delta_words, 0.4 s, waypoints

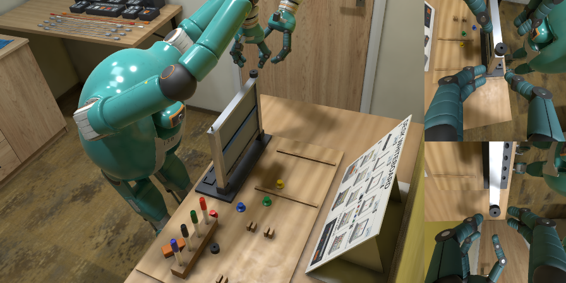R 34 631 1086, 0 98 19, -91 -8 40, 42, tips 0 -30 146, 12 29 146, -12 29 146. L 94 655 1153, -47 77 -43, -80 -16 58, 32, tips 0 25 145, 12 -24 146, -12 -24 146. Base. Camera 980, -9 65 75, 99 14 0

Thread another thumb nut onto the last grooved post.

R left 18 up 10 near 39 tipnear 1 cw 29 tipleft 5 close 1i500501500m500500500 L down 2 tipaway 0 open 1t500500500i500500500m500500500 B500500500
